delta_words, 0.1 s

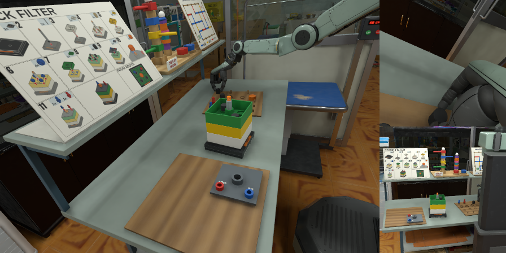R 118 455 1195, -9 99 -12, -82 0 58, 11, tips 20 34 148, 21 76 150, 8 52 85, -13 48 76. Base. Camera 494, -6 50 86, 99 12 0

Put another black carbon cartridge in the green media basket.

R right 0 close 11t501507499i501494498m500500497r500500497 B500500500
